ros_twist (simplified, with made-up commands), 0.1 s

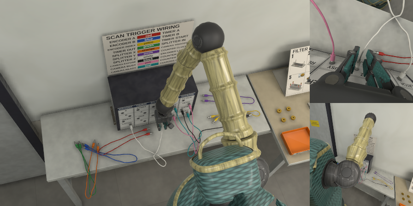R 560 -249 78, 3 -1 -100, 44 90 0, 21. Base. Camera 11 340 1729, 36 -34 -87, -65 -76 3

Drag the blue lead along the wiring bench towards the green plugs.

twist: {linear: {x: -0.068, y: 0.101, z: 0.193}, angular: {x: 0.01, y: -0.01, z: 0.09}}
gripper: {position: 0.021}
cmd_vel: {linear: {x: 0.000, y: 0.000}, angular: {z: 0.00}}
